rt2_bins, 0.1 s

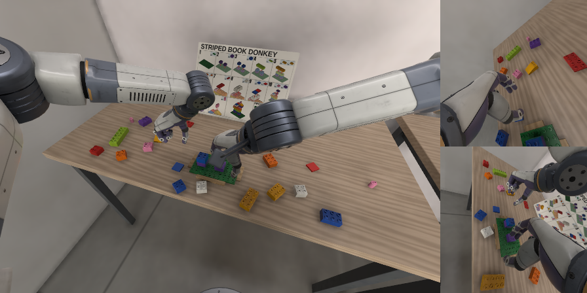R 426 -29 865, -1 -1 -100, 83 56 -1, 48, tips 15 15 124, 24 78 125, 7 78 125, -10 40 65, -21 39 60. L 565 134 839, 1 0 -100, -25 -97 0, 48, tips 15 -15 124, 24 -78 125, 6 -78 125, -10 -41 62, -22 -40 57. Base. Head -2 46. Camera 131 -2 1242, 70 -2 -71, -3 -100 0

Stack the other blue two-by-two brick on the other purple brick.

0 129 148 124 128 128 128 127 128 128 128 128 128 128 128 128 128 128 128 128 128 128 128 136 148 129 128 128 130 128 128 128 128 128 128 128 128 128 128 128 128 129 128 128 128 128 128 128 128 128
